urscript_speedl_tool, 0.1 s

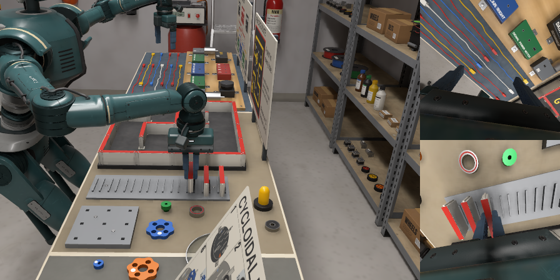R -35 551 909, 0 100 1, -100 0 -2, 11. L -177 410 1724, 0 100 0, 59 0 -81, 110. Base. Camera 1448, 1 45 90, 100 -3 0

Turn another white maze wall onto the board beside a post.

speedl(in_tool([-0.015, 0.005, -0.144, 0.00, 0.00, -0.09]), a=5) # right
rq_move(255) # right
speedl(in_tool([0.000, 0.000, 0.000, 0.00, 0.00, 0.00]), a=5) # left
rq_move(0) # left
set_base([0.000, 0.000, 0.00])
